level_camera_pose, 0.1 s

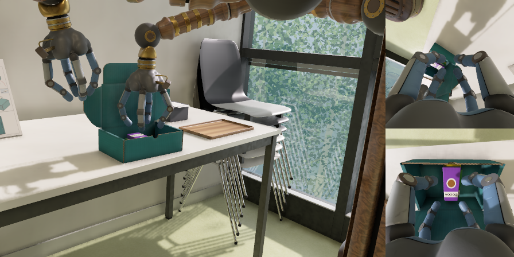R -145 287 1184, 0 100 0, -100 0 4, 85, tips 0 -52 179, 52 0 179, 0 52 179, -52 0 179. L -316 172 1022, 19 96 18, -81 26 -52, 36, tips 0 28 179, 28 0 179, 0 -28 179, -27 0 179. Base. Camera 1128, 2 24 97, 100 -6 0
R464572546500600500400500504085t500500500i500500500m500500500r500500500 L421543505519596518419526448036t500500500i500500500m500500500r500500500 B500500500

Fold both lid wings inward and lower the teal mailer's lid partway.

R466569547499600499400499498081t500503500i497500500m500497500r503500500 L421543506519597518417526450036
